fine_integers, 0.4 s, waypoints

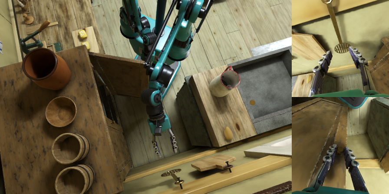R 267 59 59, 45 14 -88, -30 95 0, 25. L 678 374 449, 60 62 -52, 71 -71 -3, 57. Camera 691 275 1334, -20 -10 -97, -47 88 0
26704,5889,5932,-4040,26270,991,2453,67795,37397,44864,-22567,-9102,-12568,5736

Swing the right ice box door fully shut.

26712,5902,5902,-4018,26281,979,1405,63858,33506,45919,-22565,-9093,-12557,6037
